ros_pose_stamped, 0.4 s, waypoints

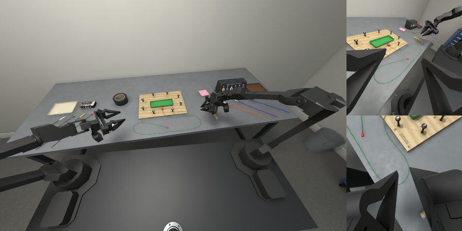R 392 -259 925, 30 51 -81, 93 -32 15, 22. L 278 231 1030, 50 -81 -30, -84 -54 6, 66. Camera -131 -7 1502, 64 -6 -77, -10 -100 0
right_pose: {position: {x: 0.3922, y: -0.2595, z: 0.9247}, orientation: {x: -0.761, y: -0.570, z: -0.287, w: 0.118}}
right_gripper: {position: 0.0221}
left_pose: {position: {x: 0.2783, y: 0.2310, z: 1.0302}, orientation: {x: 0.718, y: -0.367, z: 0.507, w: 0.304}}
left_gripper: {position: 0.0660}

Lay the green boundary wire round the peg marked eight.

right_pose: {position: {x: 0.4305, y: -0.2148, z: 0.8614}, orientation: {x: -0.722, y: -0.660, z: -0.166, w: 0.127}}
left_pose: {position: {x: 0.2782, y: 0.2310, z: 1.0300}, orientation: {x: 0.718, y: -0.368, z: 0.507, w: 0.304}}
